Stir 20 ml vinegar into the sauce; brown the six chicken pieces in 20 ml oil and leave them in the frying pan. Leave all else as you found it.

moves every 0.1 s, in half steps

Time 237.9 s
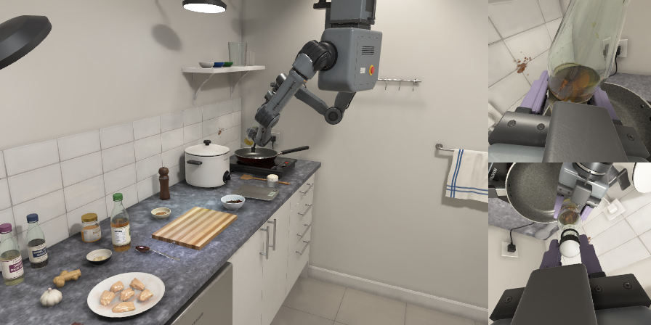C516 R534584806458584534418481446032e629581779 L518616823488506599591541509060e530571690

R496504502
R496506502
R496506502
hold
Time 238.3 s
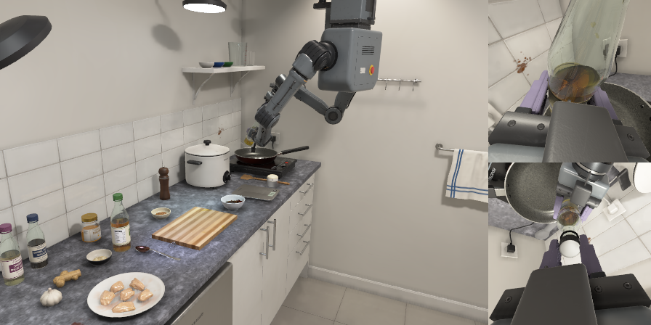C516 R534585806458584534418481446032e629581780 L518616823488506599591541509060e530571690

hold
hold
R498506503
R494512506496506502500
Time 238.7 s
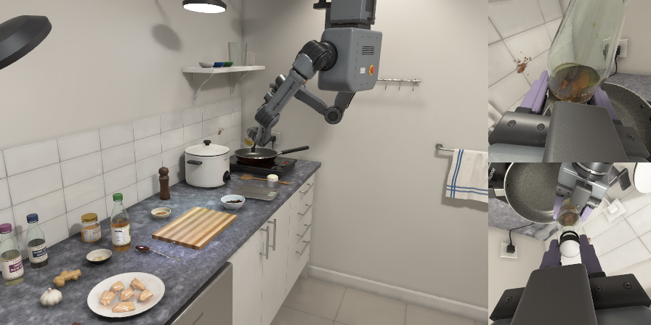C516 R533585806458584534418481446032e629581781 L518616823488506599591541509060e530571690

R494510506480538514500
R496504502463574529500
R499504502457592535500
R499504502456594537500
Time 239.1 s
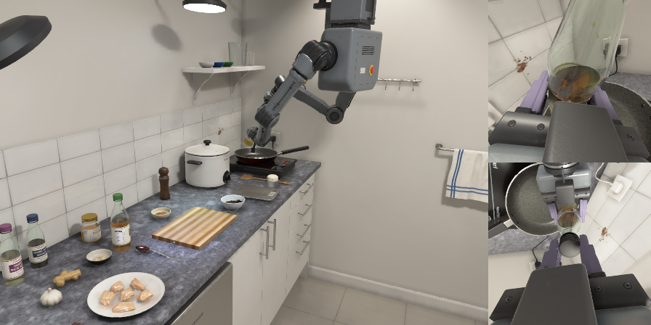C516 R533586807458585534410458494032e632581785 L518617823488506599591541509060e530571690

R499502502456594537500
R499502502453594538500
R498502503453594538500
R499504502453592538500
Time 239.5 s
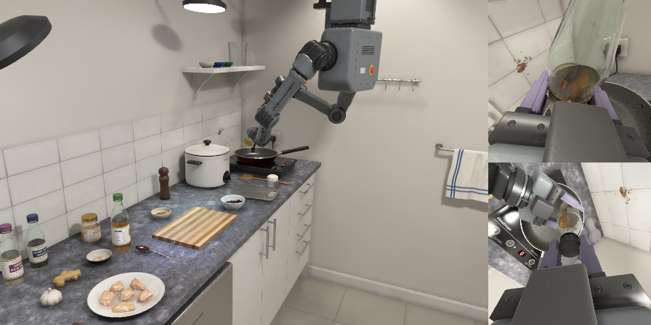C516 R533587807458585534446447566032e635581790 L518617823488506599591542509060e530571690

R499504502453592538500
R497502501455594539500
R497502501455594539500
R496502502455592539500
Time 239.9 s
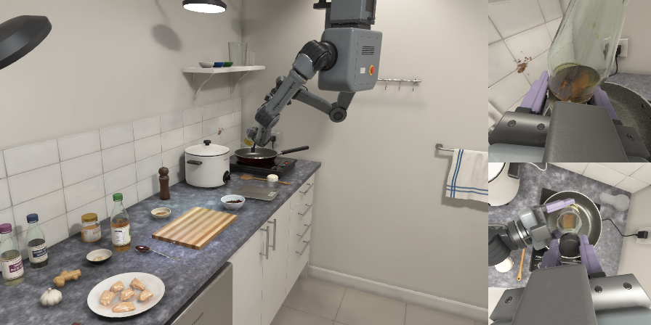C516 R533587807459584534518471594032e637580796 L518617823487506599590542509060e530571690

R498502503453592538500
R499502502455594539500
R497502501455594539500
R496504502455594539500
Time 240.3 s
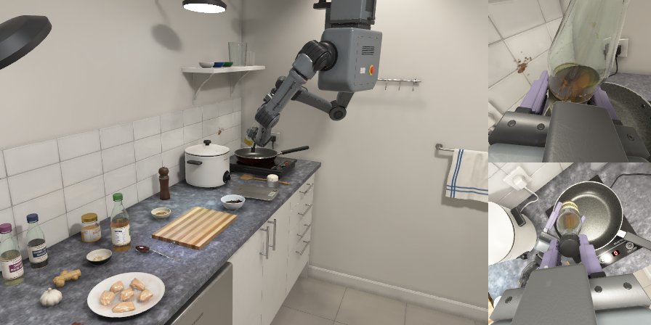C516 R533587807459584534573509568032e637578800 L518616823487506599590542509060e530571690

R496502502455594539500
R498502503454594541500
R499502502455594539500
R499504502455592539500
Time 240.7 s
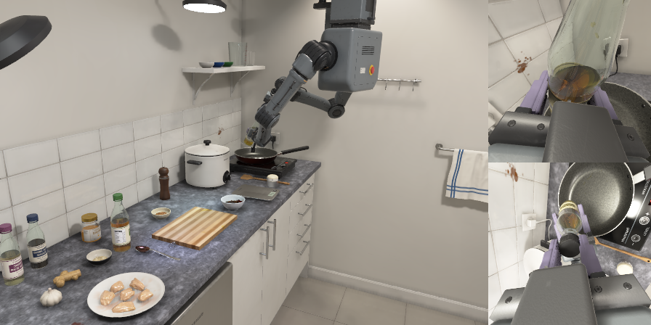C516 R533587807459585534589545496032e635575804 L518617823487506599590542509060e530571690

R496502502455594539500
R496502502456590537500
R498502503467570530500
R499502502478550522500
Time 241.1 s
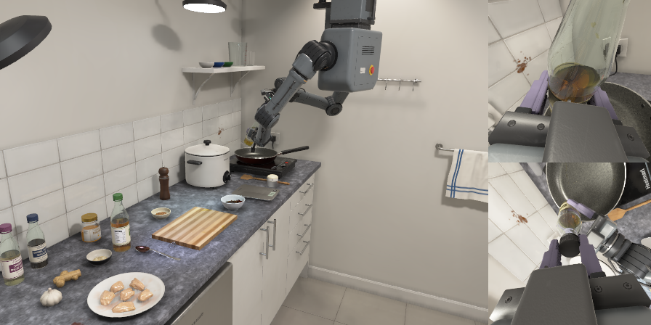C516 R533587807459585534546551427032e632572808 L518617823488506599590542508060e530571690

R499502502481540517500
R496502502482538515500
R500500500500500500500 L500498500500500500500
hold
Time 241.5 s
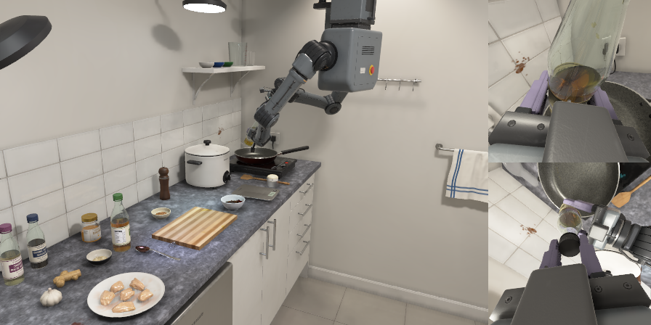C516 R533587807458584534530548417031e631571809 L518616823489506599590542507060e530571690

hold
hold
hold
R500500500501498498524
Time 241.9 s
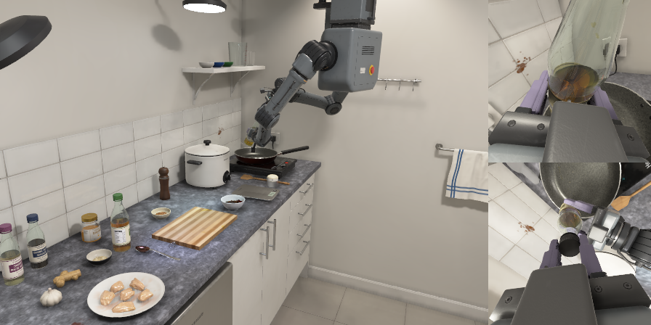C516 R533587807458584534532548418031e631571809 L518617823488506599590542508060e530571690

hold
hold
hold
hold
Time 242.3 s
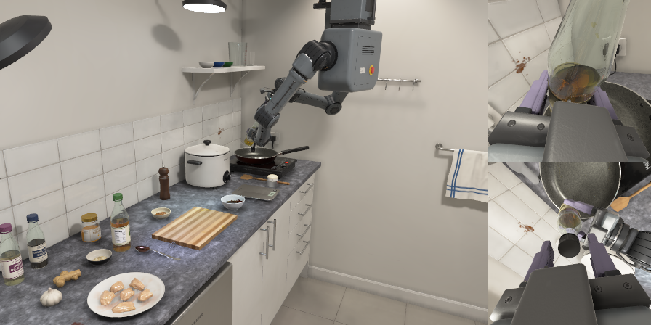C516 R533587807459585534533548419055e631571809 L518617823489507599590542508060e530571690

R506486494
R517464487
R533466491505488496500
R551488499512466491500
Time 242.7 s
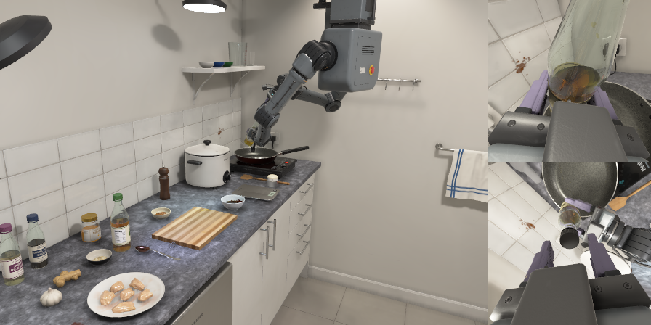C516 R537582805458584534536549421055e632568814 L518617823489507599590542507060e530571690

R562520508518446485500 L495500484499494497500
R562550521522432481500 L488502456499486493500
R560568527526426478500 L479506431500480488500
R561574530527426476500 L473508414499474486500
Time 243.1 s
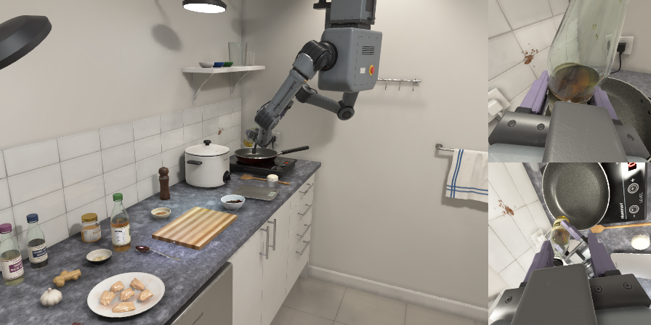C516 R550591809455586526574552457055e651580801 L516617815480508598592537516060e530572682

R564574534526426474500 L472506404498470483500
R565576535527426472500 L472506399498468483500e512506422
R567578536528424470500 L470508398498466483500e514502427
R569580537528424467500 L472508399499468481500e516502431
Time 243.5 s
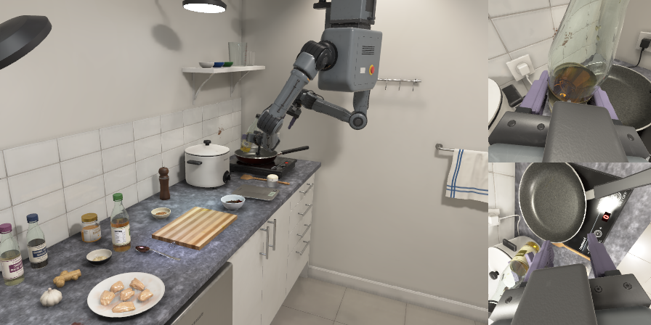C516 R565607816461590519592536515055e661587771 L509620792459515590589526537060e532574664

R569578537526426466500 L470508398499468481500e518500432
R565572535526430466500 L471510396498468483500e518496436
R557562530523440472500 L471510396498466483500e517492441
R544546525517454478500 L473510397498466483500e515490444
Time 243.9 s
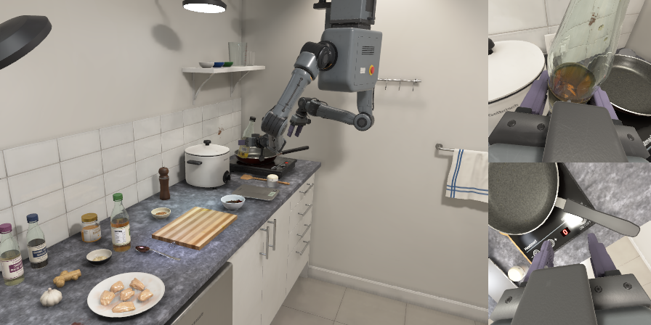C516 R579623823474594520576508565055e666587762 L503622769440524577580514558060e536573649

R526528515511470485500 L472508395498468483500
R509512508 L472510395498468483500
L472510395498468483500
R500500500 L474510396498468483500
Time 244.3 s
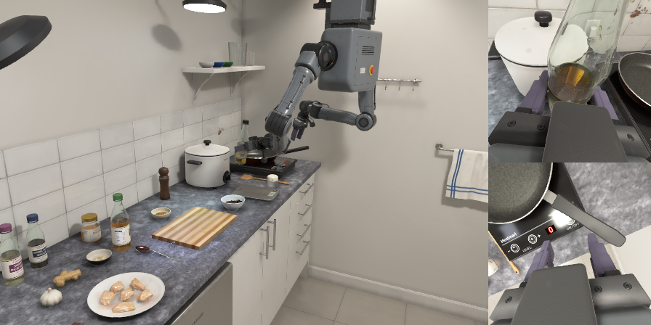C516 R583627825477595521566500575055e669587763 L498624749429533562567506574060e539569637

L475510401497468485500e504478461
L479510415498472487500
L485506441499482490500
L492502473500492496500
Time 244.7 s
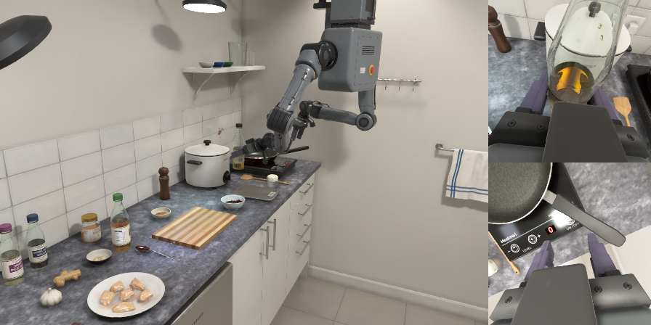C516 R583627825477595521567500574055e669586763 L493626728421543544549501587060e540565630

hold
hold
L500498500
R490504494502494504460
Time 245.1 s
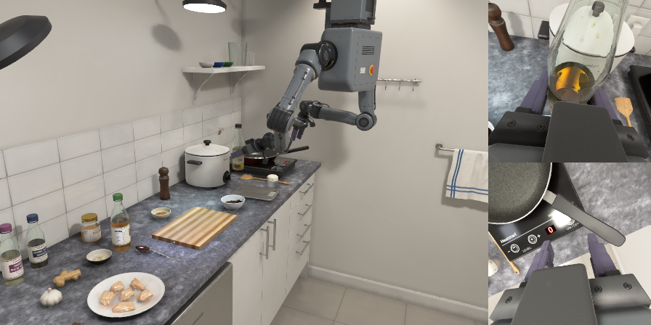C516 R583627825477595521567500574055e669586763 L493626727421543544549500587060e540565629

R475512484509486512460
R461520471514478520460
R453528465520470525500
R458532469525470525460 L500498500
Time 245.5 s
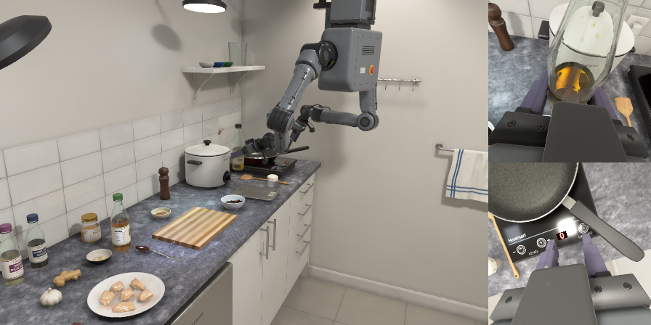C516 R577630821464590524556500583040e668585750 L493626727421543544549500587060e540565629

R477536480532476520473
R498534496535484515500
R517534507536490509500
R524534514537496507500e541490496
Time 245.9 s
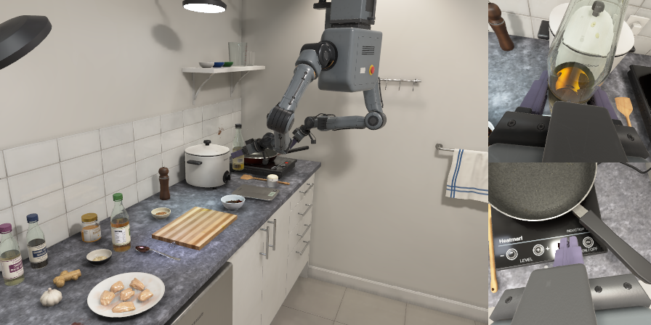C516 R574639818448575540543483589002e677583747 L493626727421543544549500587060e540565629

R529532518538498506500
R528534523536500505500
R521542532535500504500
R503552539527500501500
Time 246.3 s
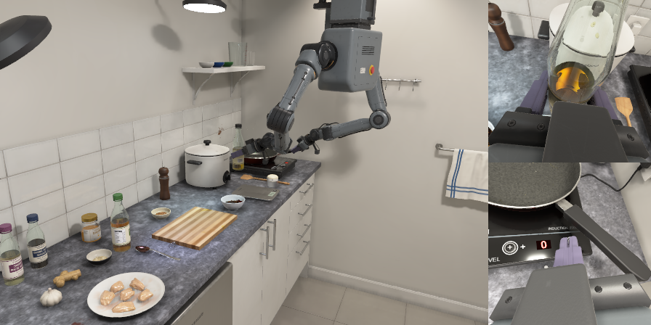C516 R580647824445560558543461581002e681582748 L493626727421543544549500587060e540565629

R481554542515500502500
R472548537
R482538520
R494520503
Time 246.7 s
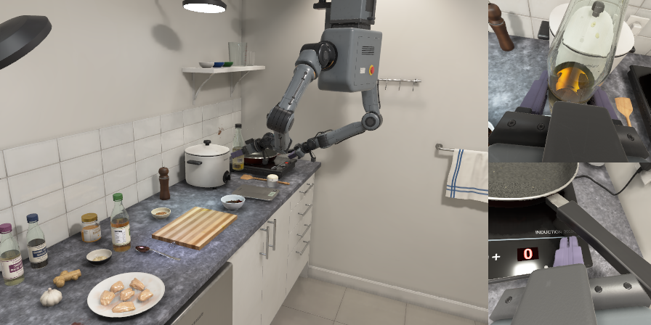C516 R576658831444555562543456578002e673585754 L493626727421543544549500587060e540565629

R499492493498500499500
R493478480491498500500
R480488459479494500500
R469500441470492499500
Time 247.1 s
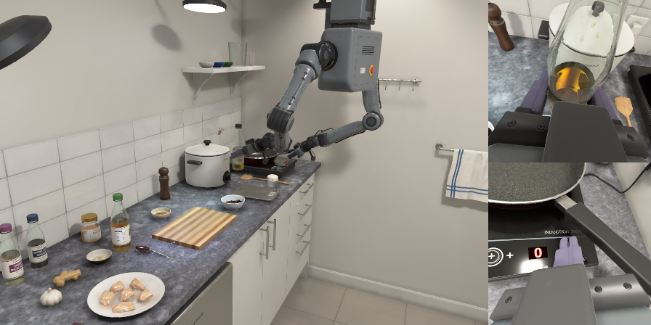C516 R574656826443560556541462583002e675585753 L493626727421543544549500587060e540565629

R465502436468492500500
R466502437468492500500
R466502437468490500500
R465504439468490500500
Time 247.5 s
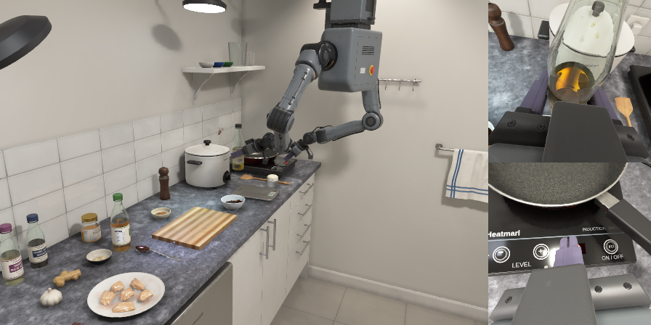C516 R566657812440572536536483592002e673584751 L493626727421543544549500587060e540565629

R466506442468492500500
R474512456475494500500
R487520479488496500500
R494516494
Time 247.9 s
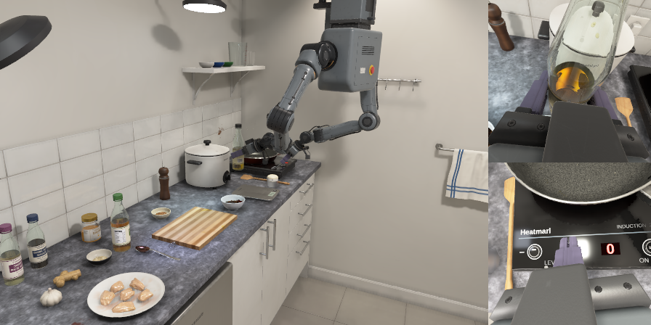C516 R561659803439577521532500595002e669585751 L493626727421543544549500587060e540565629

R497496501
hold
R500506500
hold
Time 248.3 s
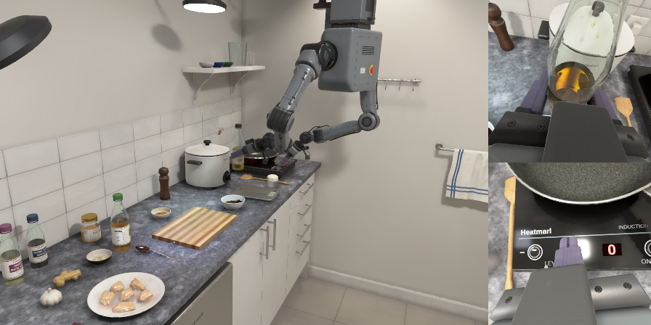C516 R561660803439577520531500595002e669585751 L493626727421543544549500587060e540565629

R499494502
hold
R500506500
hold
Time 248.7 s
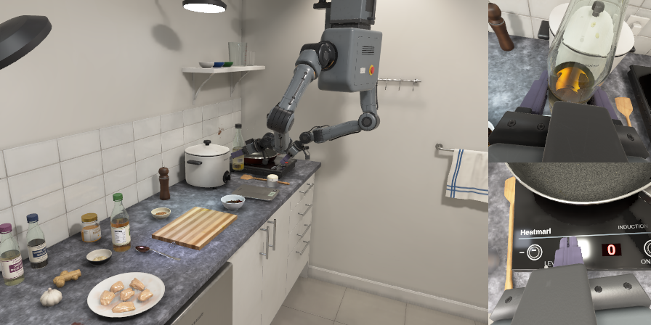C516 R561660803439577520531500595002e669585751 L493626727421543544549500587060e540565629

R500494500
hold
R498506499
R500504500
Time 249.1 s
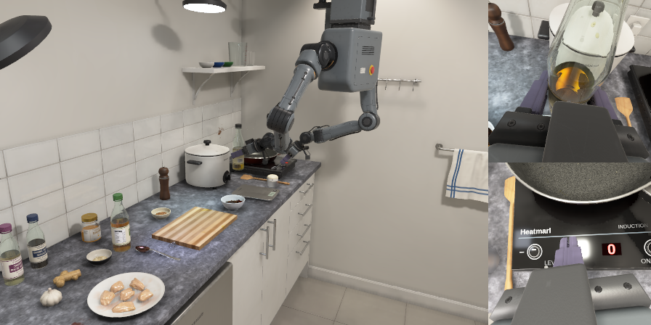C516 R561660803439577520531500595002e669585751 L493626727421543544549500587060e540565629

R505480498
R518450496
R535424495499504497500e539486467
R547418506495510493500e535484467
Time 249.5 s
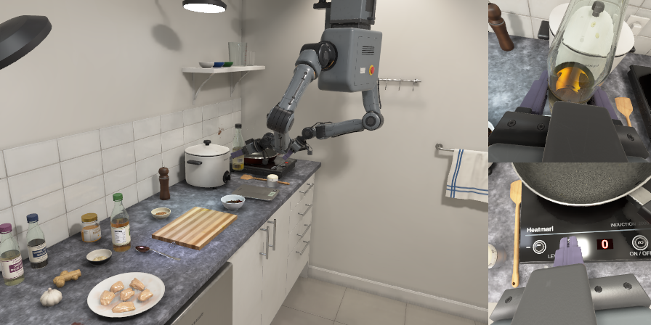C516 R565650802440577521532499595002e674583747 L493626727421543544549500587060e540565629

R545430530492518486500e512492484
R539444552488524480500
R534454558487526479500
R533460560487526479500
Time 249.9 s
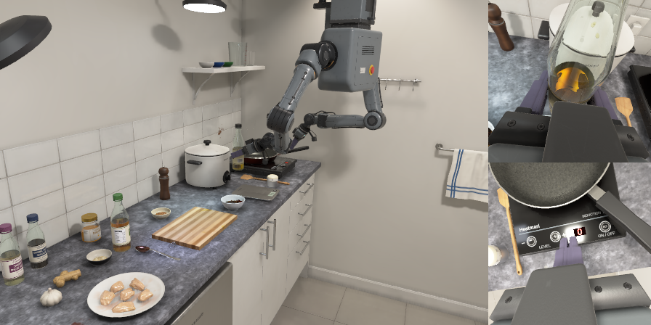C516 R575636811454586523547502588002e674583746 L493626727421543544549500587060e540565629

R533462560488528477500
R529462558488528477500
R526466551488524480500
R521476537492518486500
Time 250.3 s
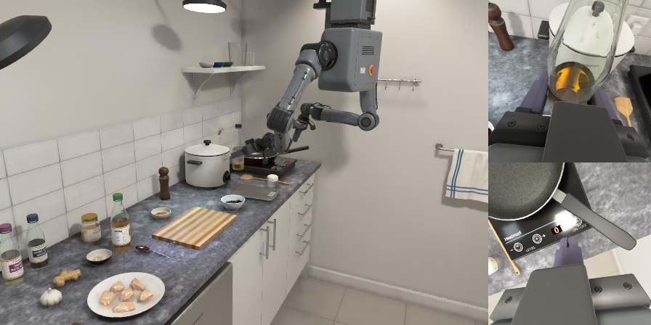C516 R581629822471593522563501578002e670586760 L493626727421543544549500587060e540565629

R511488518495508493500
hold
hold
hold
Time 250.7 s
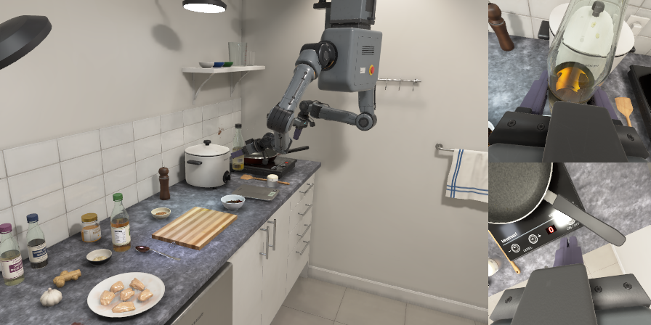C516 R583627825477595520567500574002e669587763 L493626727421543544549500587060e540565629

R484508491505492507500
R470516481510484515500
R463522472512480519500
R463522472516476521500
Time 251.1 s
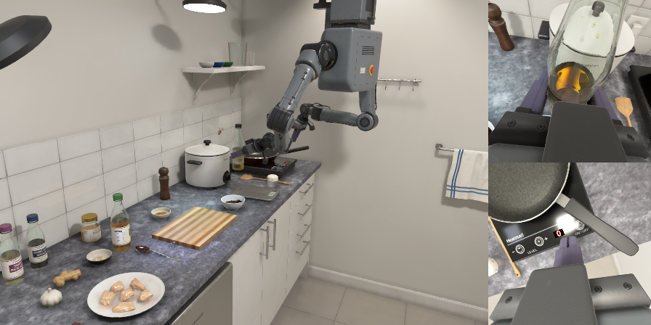C516 R578630822466591523559501581002e668586755 L493626727421543544549500587060e540565629

R466524474519478520500
R475526479522480517500
R489528491526484515500
R503530499530488512500
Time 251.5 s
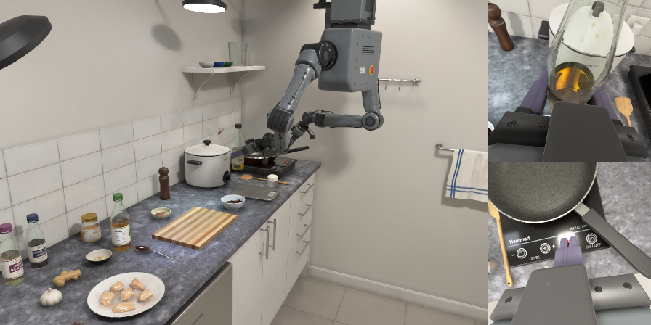C516 R572636818451581532546493588002e674584750 L493626727421543544549500587060e540565629

R513530505533492507500
R523530513534496505500
R527530517534498505500
R528532520535500504500
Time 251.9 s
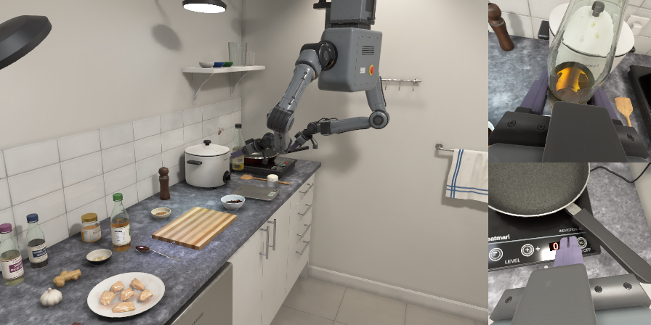C516 R576642820446570546543476587002e683582752 L493626727421543544549500587060e540565629

R521538528535500504500
R510546535530500503500
R490552542520500502500
R473552540
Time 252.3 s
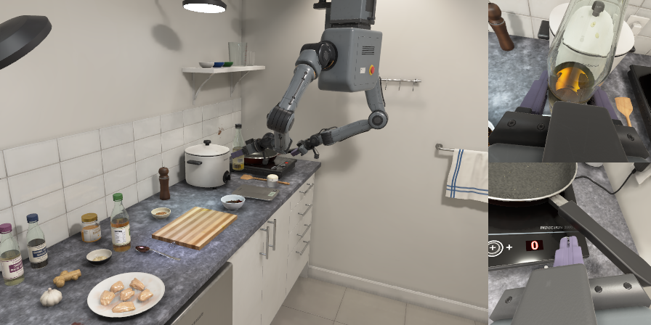C516 R579653827445556562543456579002e680583755 L493627727421543544549500587060e540565629

R476542526
R488528509
R498502496498500499500
R498480487496500500500
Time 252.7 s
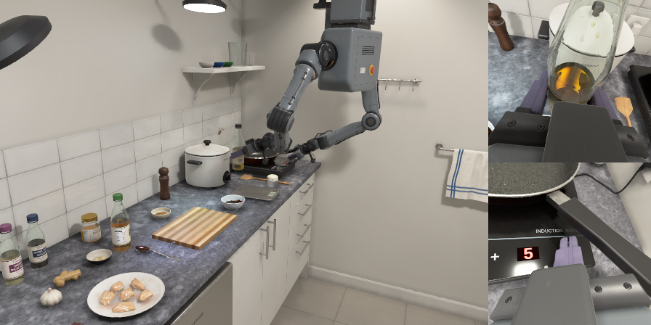C516 R576659831445555562544456578001e675585758 L493626727421543544549500587060e540565629

R486484467484496500500
R472496448472492500500
R465502439468492500500
R466502437468492500500
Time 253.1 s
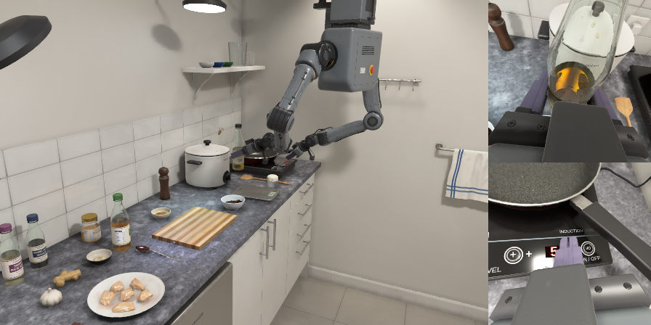C516 R572656822442564551541468586002e676585756 L493626727421543544549500587060e540565629

R466502437468490500500
R466504437468490500500
R467506440469492501500
R470508447472492500500
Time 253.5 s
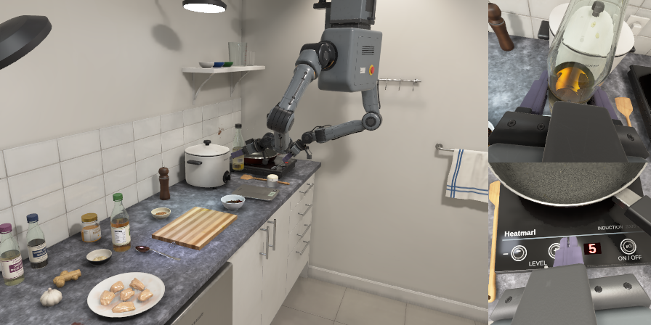C516 R564657807439574528534492594002e673585754 L493626727421543544549500587060e540565629

R481516469482494499500
R491520492
R496506500
R498490499
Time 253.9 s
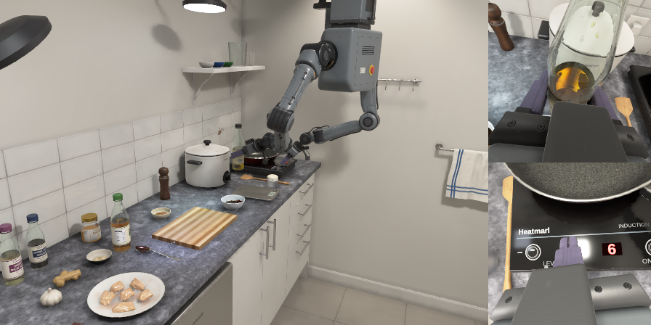C516 R561660803439577521532500595002e671585755 L493626727421543544549500587060e540565629

R498498499
R500510500
R499502502
R499490502
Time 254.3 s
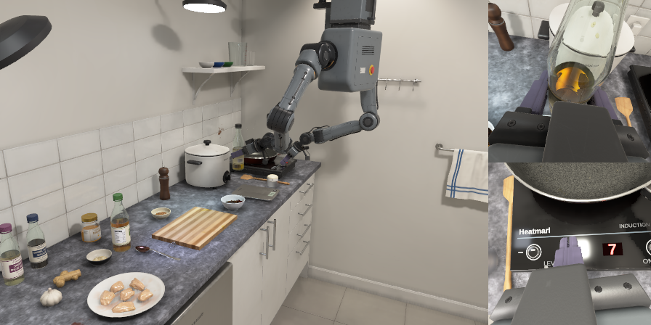C516 R561660803439577521532500595002e671585755 L493626727421543544549500587060e540565629

R499498502
R500510500
R500502500
R500490500
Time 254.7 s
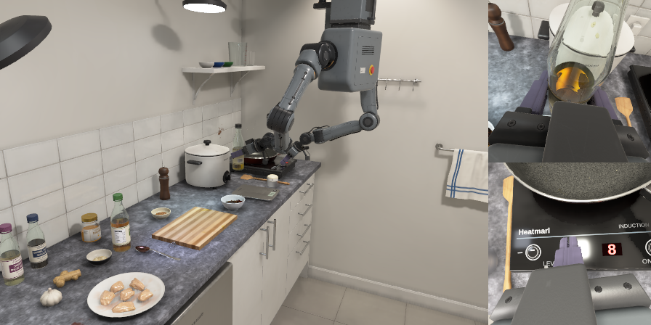C516 R561660803439576521532500595002e671585755 L493626727421543544549500587060e540565629

R498500499
R498510499
R501494498
R507470499
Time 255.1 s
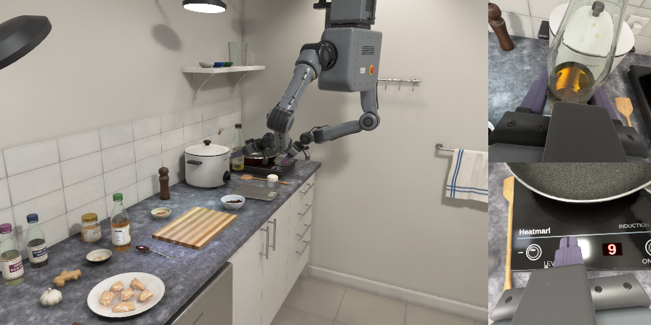C516 R561659803439576521532500595002e671585755 L493626727421543544549500587060e540565629

R522448494
R533432494498502499500
R542430507497510494500
R541436525493516487500
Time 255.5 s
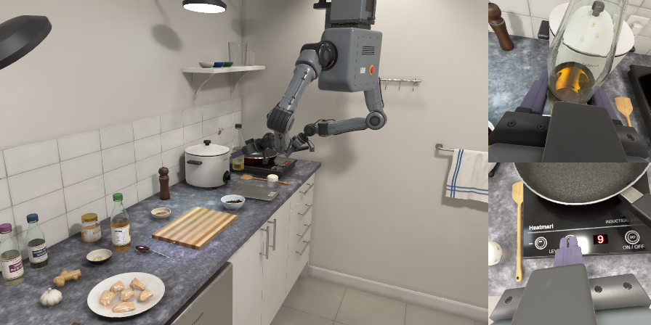C516 R567648802440577521533500594002e679583751 L493626727421543544549500587060e540565629

R535448540491520483500
R530460549489522482500
R526466551488522481500
R526468551488524480500
